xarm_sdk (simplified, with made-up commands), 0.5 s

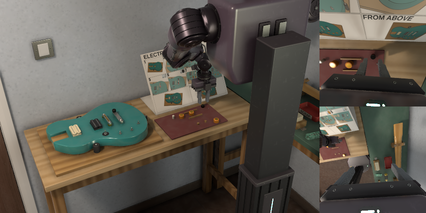R 377 -348 408, 0 0 -100, 0 -100 0, 110. L 482 -56 50, 0 0 -100, 2 -100 0, 31. Base. Camera -990 733 1045, 80 -30 -52, -37 -93 -3
right.set_servo_cartesian([377.4, -347.8, 408.1, -179.9, 0.1, 0.0])
right.set_gripper_position(850)
left.set_servo_cartesian([481.8, -56.3, 50.2, -179.9, 0.0, 1.0])
left.set_gripper_position(239)
base.move(0.0, 0.0, 0.0)

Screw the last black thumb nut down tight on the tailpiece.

right.set_servo_cartesian([377.5, -347.3, 408.1, -180.0, 0.0, 0.0])
left.set_servo_cartesian([482.6, -56.9, 48.9, -179.9, 0.0, 4.8])
